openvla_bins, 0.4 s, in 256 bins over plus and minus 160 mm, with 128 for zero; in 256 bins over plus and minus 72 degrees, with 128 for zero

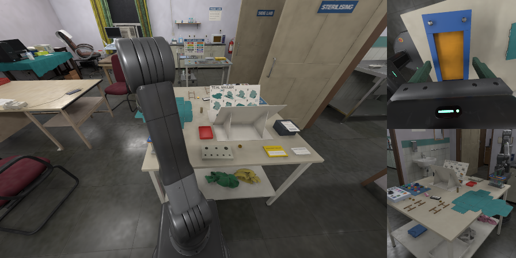R -176 37 782, 0 76 65, 9 -65 76, 96. Base. Head -4 40. Camera 674, 0 -76 -64

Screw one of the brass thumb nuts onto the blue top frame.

191 111 118 128 129 129 223 128 128 128 128 128
